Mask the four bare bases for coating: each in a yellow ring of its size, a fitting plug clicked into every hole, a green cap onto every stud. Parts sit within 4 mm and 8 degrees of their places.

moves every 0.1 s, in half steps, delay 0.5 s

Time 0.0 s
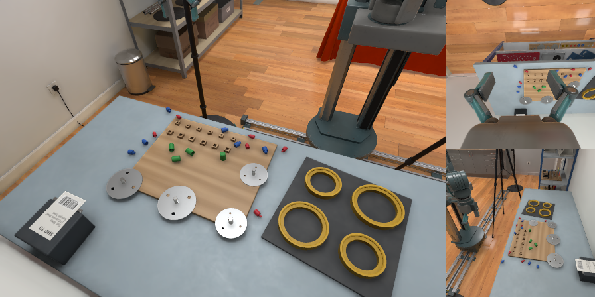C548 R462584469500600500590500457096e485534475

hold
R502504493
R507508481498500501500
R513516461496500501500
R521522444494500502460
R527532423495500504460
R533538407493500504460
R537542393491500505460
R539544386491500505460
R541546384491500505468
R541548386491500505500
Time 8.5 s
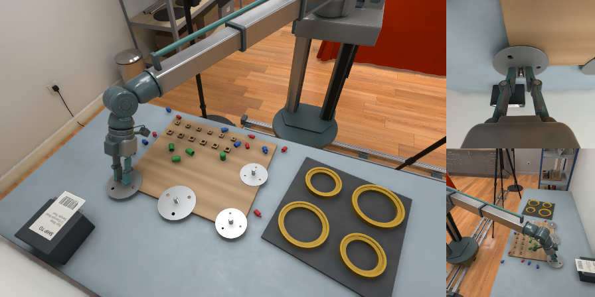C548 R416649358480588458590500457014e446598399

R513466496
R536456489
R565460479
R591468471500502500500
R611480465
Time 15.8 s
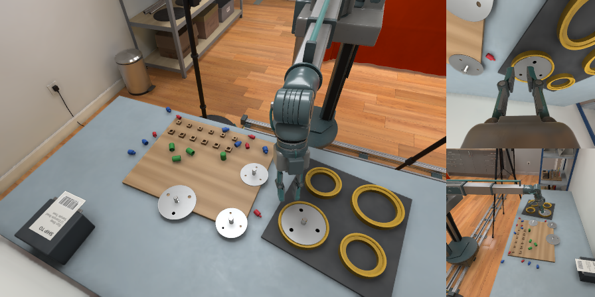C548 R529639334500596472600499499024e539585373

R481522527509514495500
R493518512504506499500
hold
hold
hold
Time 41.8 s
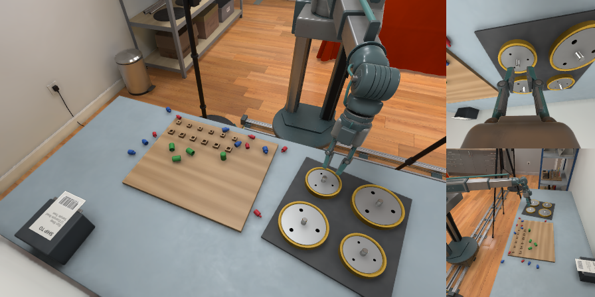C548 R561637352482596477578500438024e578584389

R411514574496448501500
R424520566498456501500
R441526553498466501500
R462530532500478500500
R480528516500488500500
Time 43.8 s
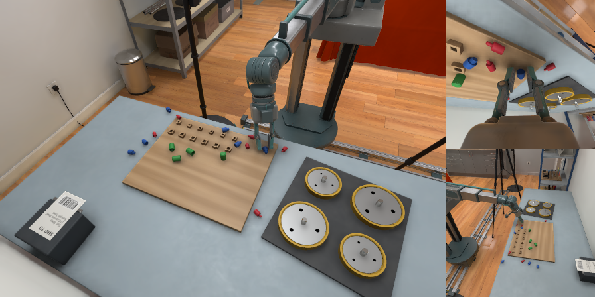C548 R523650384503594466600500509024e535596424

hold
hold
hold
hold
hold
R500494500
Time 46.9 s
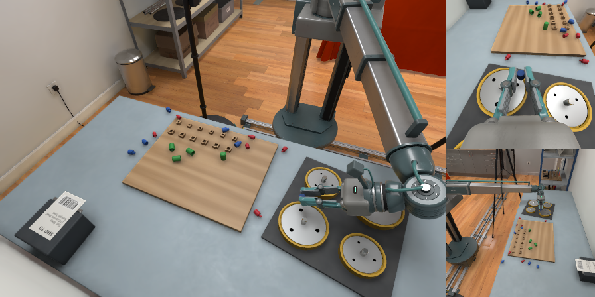C548 R542640328413540529532500595014e593613336

hold
R498504501
R498508501
R498512501
R498510501
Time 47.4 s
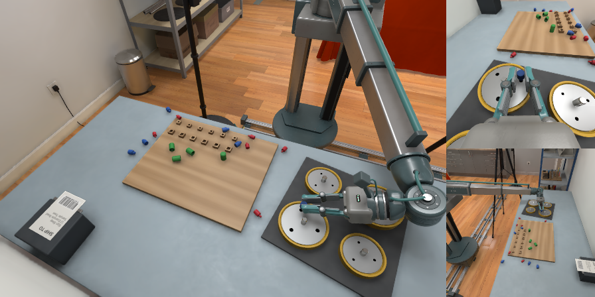C548 R542644326409534525527500596014e596621336

R500510500
R499512498
R499518498499500498500
R499524498499500496500
R499532498498500494500
R499540496498500492500
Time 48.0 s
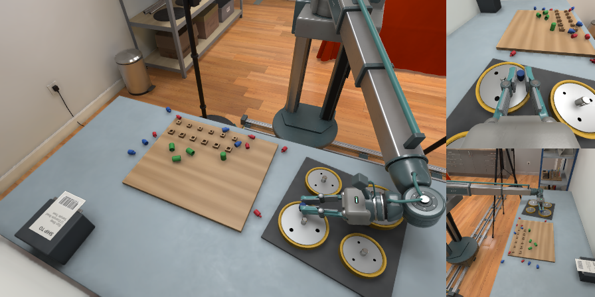C548 R542645326410534526527500596014e596623336

R499538496
hold
hold
R499514498501500496500
R500502500502500499510
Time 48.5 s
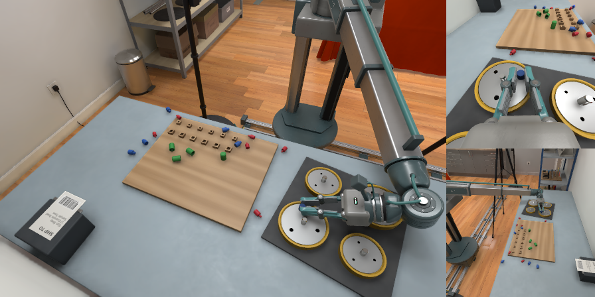C548 R542647326409534525527501596014e596624336

R500500500502500499505
hold
hold
hold
hold
R500486500
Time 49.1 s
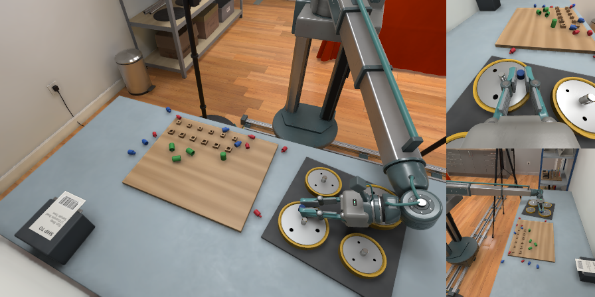C548 R542648326410534526527500596014e596625336

R501472502
R500454506500496500500
R501448516500490500496
R502458549499474498500
R502480583499456496500
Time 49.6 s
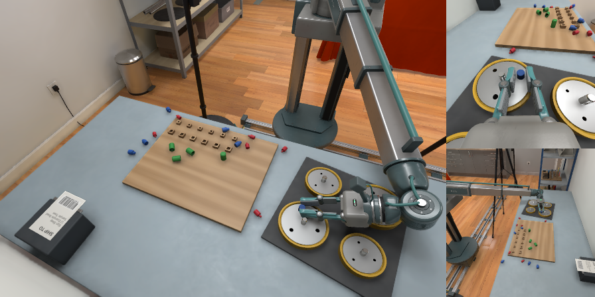C548 R542648326410534526527500596020e596625336

R503498608499446496500
R500506615499440496500
R502512614501440496500
R500516615501440496500
R500518615501440496500
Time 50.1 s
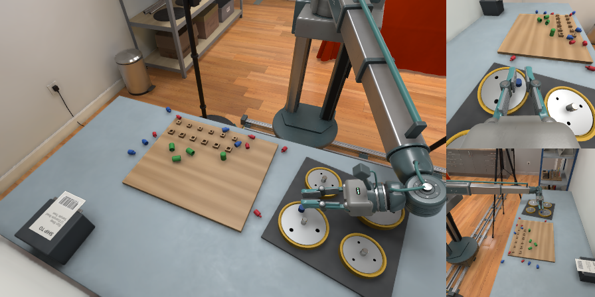C548 R542640329408535520521500598016e597617343

R498518613501440496500
R499520611501440496500
R498522605503442495500
R500522592503450497500
R499524575501458498500
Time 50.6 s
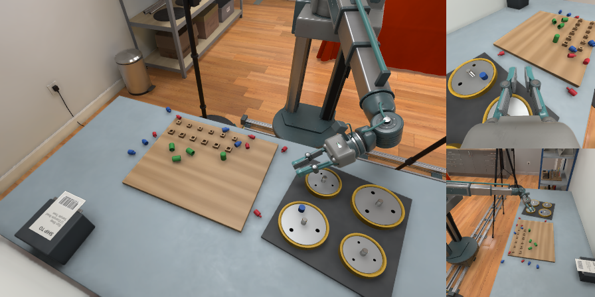C548 R542641354410538479477500597016e597616390

R500526548501472498500
R500524527499484498500
R499518511
hold
R500502500
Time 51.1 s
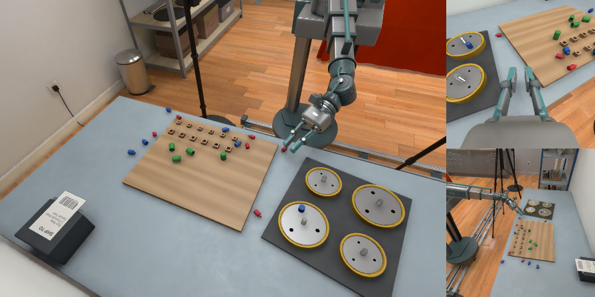C548 R542645378429541443438499578016e588617434

hold
hold
R500508500
R498516501
R498522499
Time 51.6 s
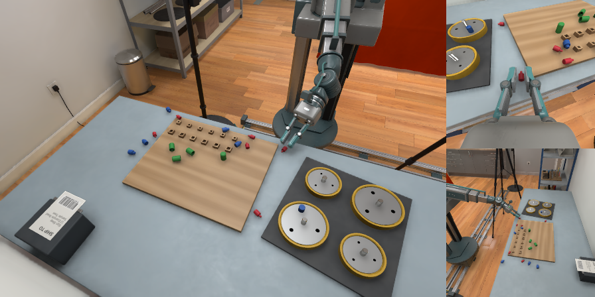C548 R542650385437542434428500569016e584620446

R500520500
R500516500
R500510500
hold
R500502500
hold
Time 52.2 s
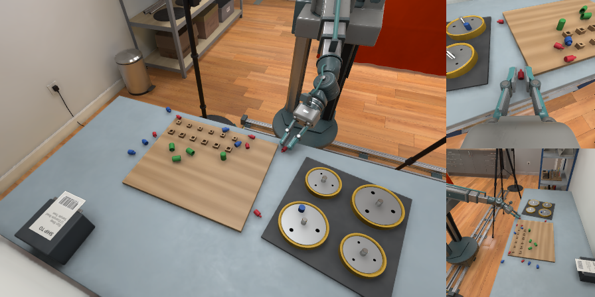C548 R541652385437542434428500569016e584622445

hold
R500500500502500499484
hold
hold
hold
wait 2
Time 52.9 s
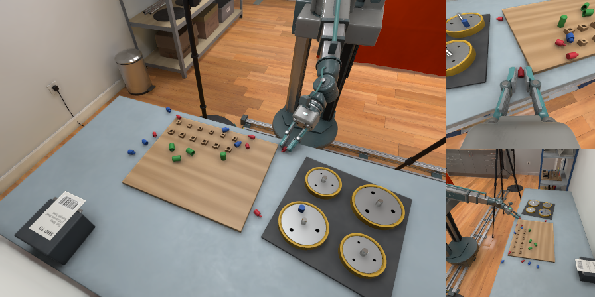C548 R541654385437542434428500569016e584624445

R500492500
R500480500
R502468491507500494500
R506462477518502482500
R508464458531502470500
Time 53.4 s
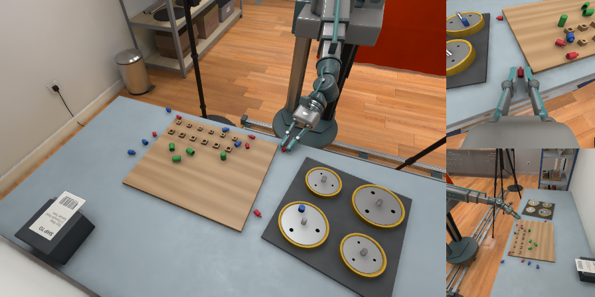C548 R541654385437542435428500569012e584623445

R516468441544502458500
R519474432552500449500
R523476424556500444500
R523478424558500441500
R521480423557500439500
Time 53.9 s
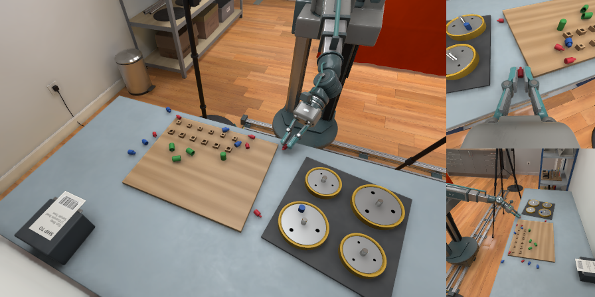C548 R542649384439547437428500570011e584617443

R519482423557500439500
R517484424560502441500
R515486425558502443500
R513492425556502444500
R511498432553502447500
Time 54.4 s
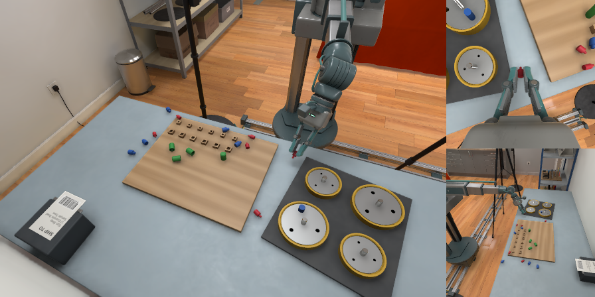C548 R546643369463586464429499571011e574594413

R510506441547502453500
R507516454535502465500
R505524474521502479500
R501524489
R499516498
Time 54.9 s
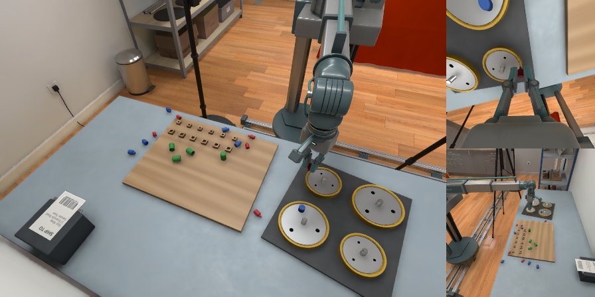C548 R550639352506600506429500571011e555584372

R500508500
R500504500500500500500
hold
hold
R500506500
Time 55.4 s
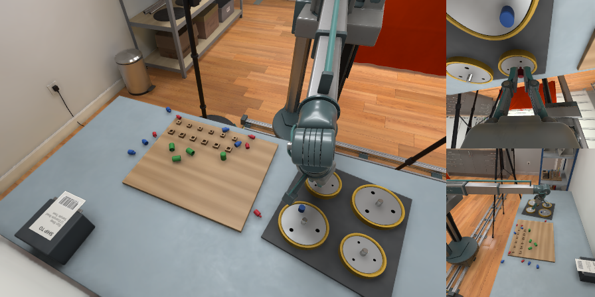C548 R552642343530591529430500571011e543591350

R501510502
R501512502
R500512500
R500510500
R500512500
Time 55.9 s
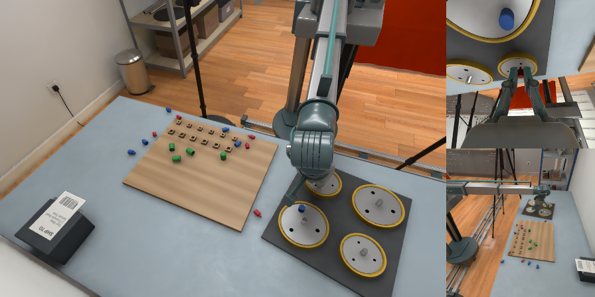C548 R552643343530591529430500571011e543592350

R500518500
R498526499
R499536498499500502500
R499540498
R499532498
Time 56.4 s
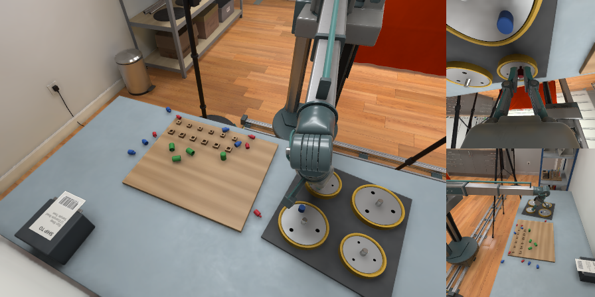C548 R552646343530591530430500571011e543594350

R499532498
hold
hold
R499518498
R500504500500500500510
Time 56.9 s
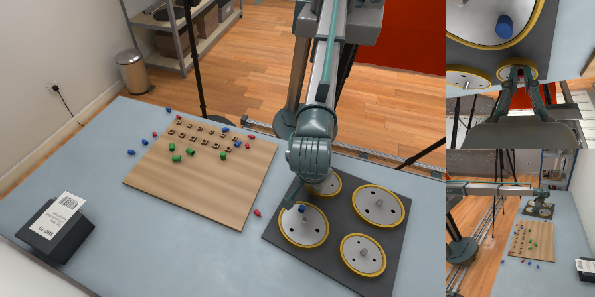C548 R552648343529591529430499571011e543596349

R500502500500500500506
hold
hold
hold
hold
R500488500
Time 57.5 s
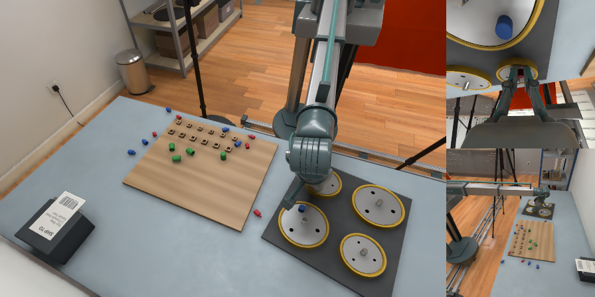C548 R552648343530591530430499571012e543596349

R497474503
R485464519500506500500
R466464539498510501506
R443476563498516501500
R426486582498520501500
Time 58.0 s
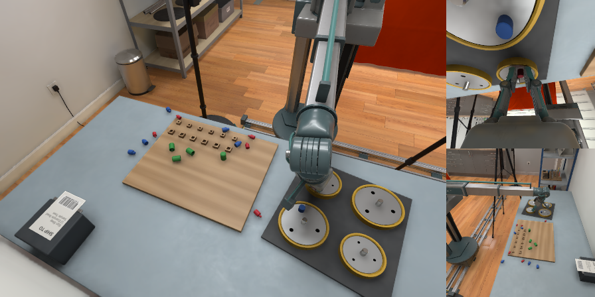C548 R552648343530591530430499571017e543596350

R415494594499524502500
R412498599497526503500
R412500599497526505500
R411500599499526504500
R410502598499526504500
